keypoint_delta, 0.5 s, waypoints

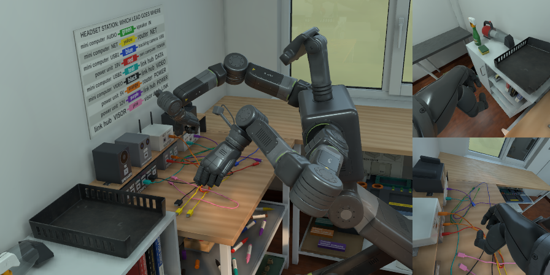R -127 719 1793, -20 94 28, 80 0 60, 6, tips 17 32 107, 18 62 108, 7 43 74, -10 40 66, -21 39 60. L -39 639 1222, -32 91 26, 63 0 77, 7, tips 17 -31 107, 18 -62 108, 6 -43 74, -10 -40 66, -22 -39 60. Base. Camera 907, -2 38 92, 100 6 0

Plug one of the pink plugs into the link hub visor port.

R500500501496501496503501502t500499500i500500500m500500500r500500500l500500500 L500500501497500496503500502t500500500i500499500m500500499r500500500l500500500 B499508549
